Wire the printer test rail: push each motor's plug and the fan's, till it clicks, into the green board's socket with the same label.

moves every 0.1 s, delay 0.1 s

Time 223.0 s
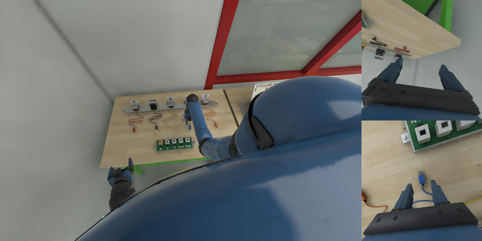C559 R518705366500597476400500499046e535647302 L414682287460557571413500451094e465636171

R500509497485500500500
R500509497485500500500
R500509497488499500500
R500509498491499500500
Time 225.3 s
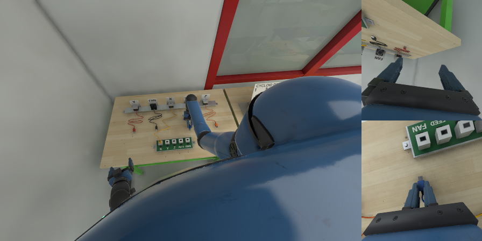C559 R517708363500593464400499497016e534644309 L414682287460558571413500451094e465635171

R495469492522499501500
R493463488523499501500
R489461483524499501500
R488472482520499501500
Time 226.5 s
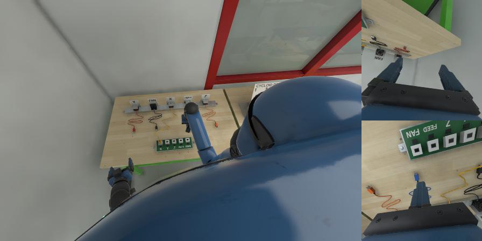C559 R512688354497599511400498495000e540652275 L414682287460558571413500451094e465635171

R505516511491500499540
R508525517487501498540
R510530520484501498540
R509526517485500498533
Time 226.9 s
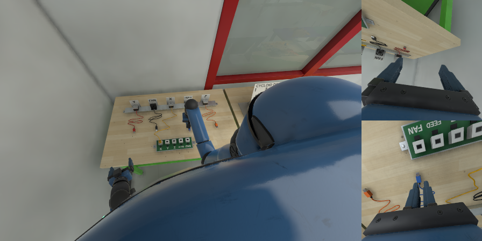C559 R515697360499600496400499496020e538651284 L414682287460557571413500451094e465635171

R506517511490500499500
R503508505495500499500
hold
hold
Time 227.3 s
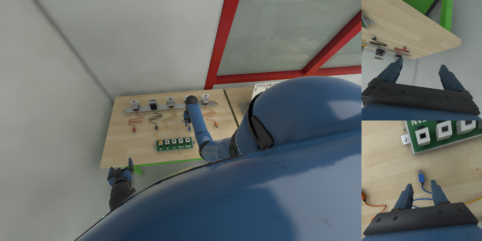C559 R517704364501598482400500496046e536648296 L414682287460558571413500451094e465635171

hold
R500503500497500500500
R500506499492500500500
R500508497488500500500
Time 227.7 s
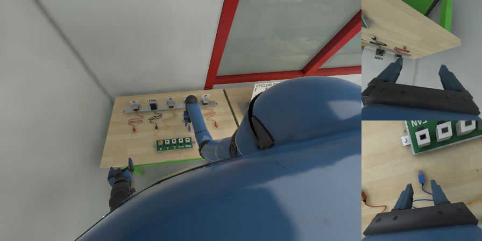C559 R517704364501598479400500496046e535648298 L414682287460557572413500451094e465636172

R500509497486500500486
R500510496485500500500
R500509496485500499500
R500508497488500499500
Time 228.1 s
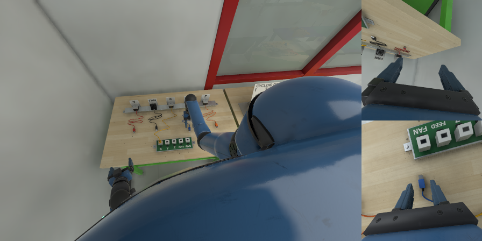C559 R517709362501591458400500496037e534644308 L414682287460558571413500451094e465635171

R500508498491500500500
R500509498494500500500
R500508499497500500500
R500505500499500500500
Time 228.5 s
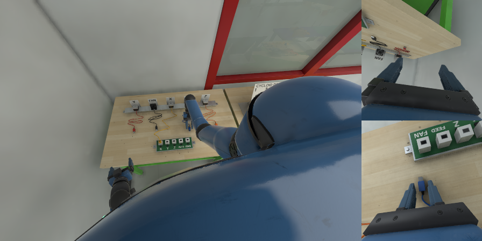C559 R517713361502584446400500496032e532639317 L414682287460558571413500451094e465635171

hold
hold
R500500500500500500468
hold
hold
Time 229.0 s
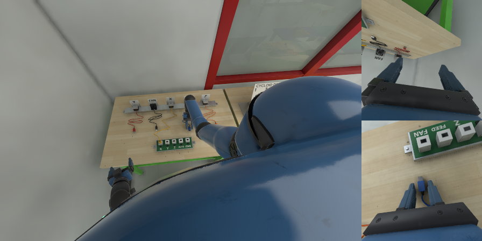C559 R517714361502584446400500496032e532638319 L414682287460558571413500451094e465636171

hold
hold
hold
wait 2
R500497499503500500500
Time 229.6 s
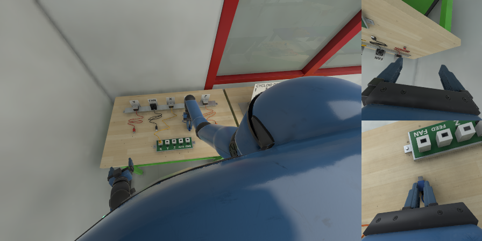C559 R517714361502584446400500496016e532638319 L414682287460558571413500451094e465636171

R499495499506500500500
R499491498511500501500
R499486497516500501500
R498480494520499501500
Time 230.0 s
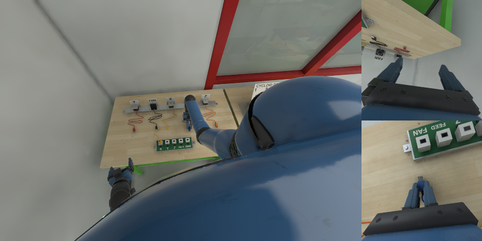C559 R517711361501589455400500496016e533642311 L414682287460558571413500451094e465635171

R497474493522499502500
R496469492523499502500
R494464490525499502500
R491464486526499502500
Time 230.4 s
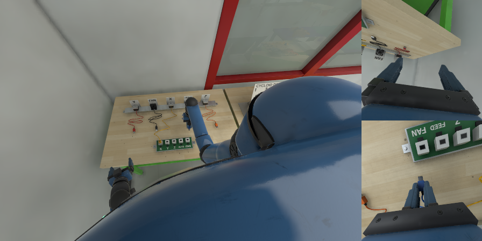C559 R516700358499599486400499494016e537650290 L414682287460557571413500451094e465636171

R488467481526499502500
R482475475526500501500
R477484469526500502500
R476493468525499502500
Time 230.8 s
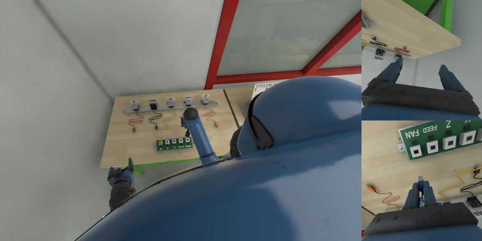C559 R510686350497597526400499493016e545651265 L414682287460558571413500451094e465635171

R479501470523499502500
R484509476522498502500
R490518485522498502500
R495524491522499502500
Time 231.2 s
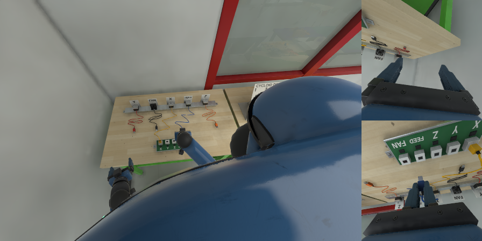C559 R501686337495581559400500492016e566646253 L414682287460557572413500451094e465636172

R499525493521499502500
R500521495517498502500
R499514497511499501500
R500508498506500501500
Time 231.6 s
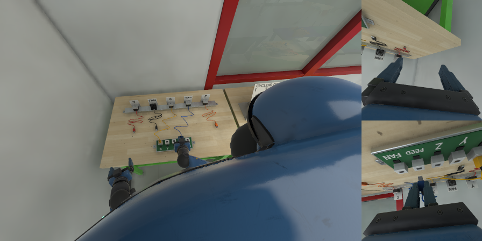C559 R500696334492559580401500490016e577643258 L414682287460558571413500451094e465635171

R500503499503500500500
hold
hold
hold
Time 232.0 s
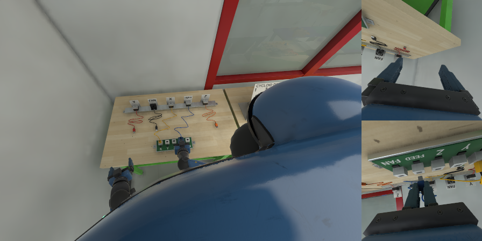C559 R500698333491554584401500490016e578643260 L414682287460558571413500451094e465635171

R501503500498499500500
R501506500
R500507500498500500500
R500507500499500500500
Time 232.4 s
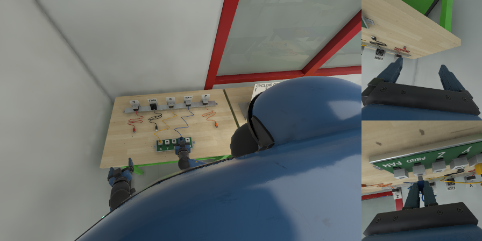C559 R500700334491556582401500489016e578643259 L414682287460558571413500451094e465636171

R500508500
R500510499
R500511499
R500511499
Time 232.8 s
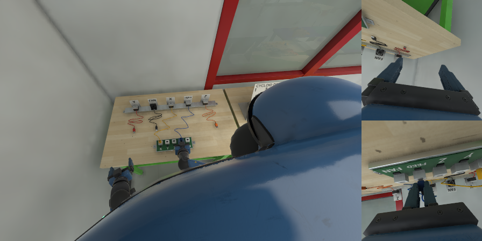C559 R500703334491555583401500489016e577644260 L414682287460557572413500451094e465636171

hold
hold
R501503500
R501499500
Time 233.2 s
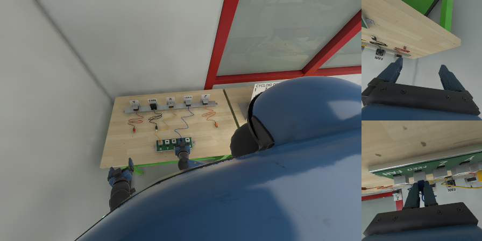C559 R500704334491555583401500489016e576644260 L414682287460557572413500451094e465636172

R500498499
hold
hold
hold
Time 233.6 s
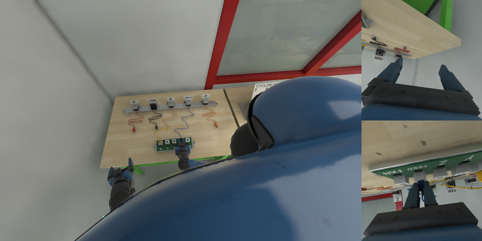C559 R500704333491556582401500489016e577644259 L414682287460558571413500451094e465635171

R500498499500500500516
hold
hold
hold
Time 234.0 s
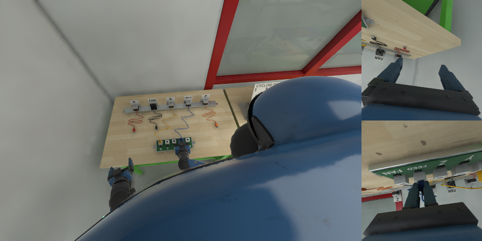C559 R500704333491557582401500489016e577644259 L414682287460558571413500451094e465635171

hold
R501500499
R501497495498500500500
R502490487494500499500
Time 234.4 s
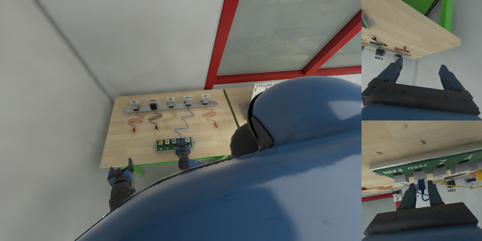C559 R500703333491557582401500489032e577644259 L414682287460557571413500451094e465635171

R504481486491500499500
R508472492488500499500
R514471501486500498500
R520480510486500498500
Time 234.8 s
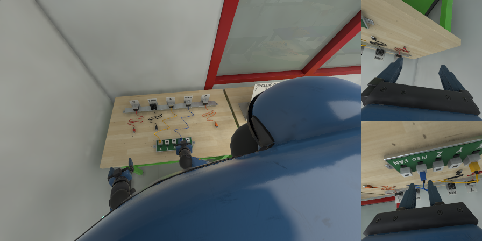C559 R503693329492569572401500489032e581641257 L414682287460558571413500451094e465636171

R525488515487500498514
R527493517488500498500
R527498518488500498500
R527501518487500499500
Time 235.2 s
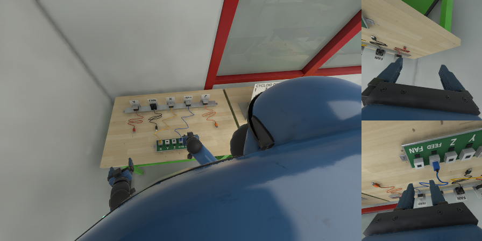C559 R514689335494582556401500489046e570641241 L414682287460557572413500451094e465636172

R531502520485500498500
R537502523483500497500
R540502525482500498500
R542501527484500498500
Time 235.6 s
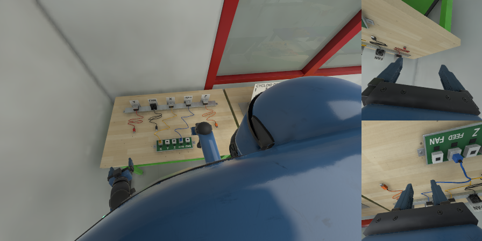C559 R529689345495593535401499489046e549647244 L414682287460557571413500451094e465635172

R544501528486500497500
R544501528486501497500
R543501528486501498500
R543501528487500498500
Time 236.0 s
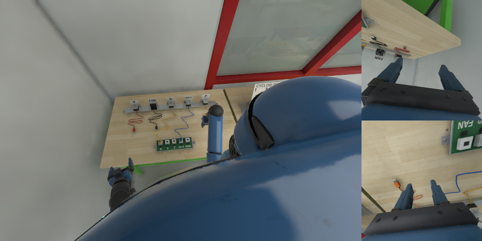C559 R548690357497599514401499489046e541652268 L414682287460558571413500451094e465635171

R542504526487500497500
R539510524485501497500
R533518520483500497500
R524526514481500497500
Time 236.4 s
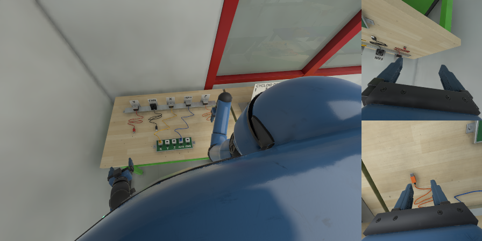C559 R566693368500600492401499489046e546649294 L414682287460558572413500451094e465635171

R516526507482500497500
R509518503487500497500
R504509501493500498500
hold
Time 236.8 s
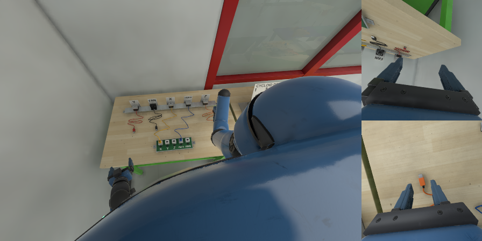C559 R572703371503595469401499489046e551642311 L414682287460558571413500451094e465635171

hold
hold
hold
R500505500496499499500
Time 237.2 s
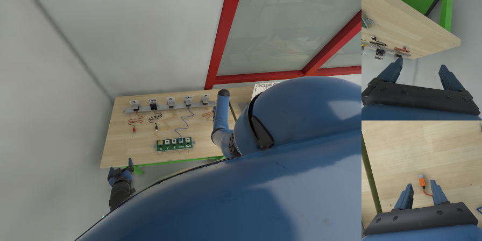C559 R572703371503595468401500489046e551642313 L414682287460557571413500451094e465635171

R500510499492497499486
R500512499489496499500
R499514499488496498500
R499513499490497498500
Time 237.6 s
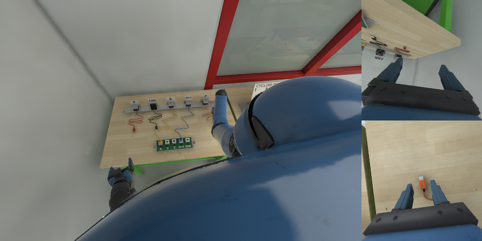C559 R572708371507589456401500485038e552638319 L414682287460558571413500451094e465635171

R500511499493497498500
R500509499495498499500
R500508499
R500505500499500500500
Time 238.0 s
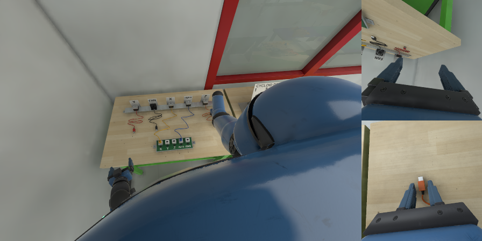C559 R572713370510584447402500481032e552631329 L414682287460558571413500451094e465635171

hold
hold
R500500499501500500468
hold
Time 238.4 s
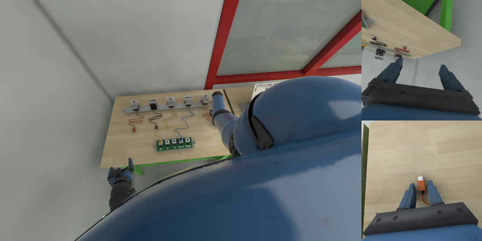C559 R572714370510584446402500481032e553629332 L414682287460558571413500451094e465635171

hold
hold
hold
hold
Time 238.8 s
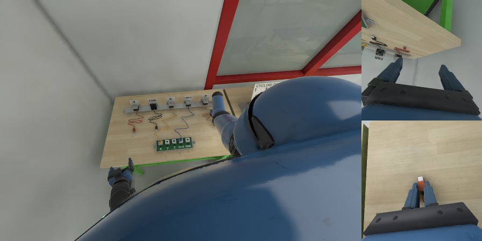C559 R572714370510584447402500481016e553630331 L414682287460558571413500451094e465636171

hold
hold
R497495500504500501500
R495489499508500501500
R493485495511500501500
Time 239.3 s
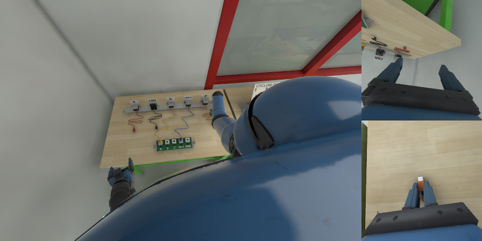C559 R571712370510586451402500481016e552632327 L414682287460558571413500451094e465635171

R491482494513501502500
R490480494514501503500
R489477494516501503500
R486472493519501503500
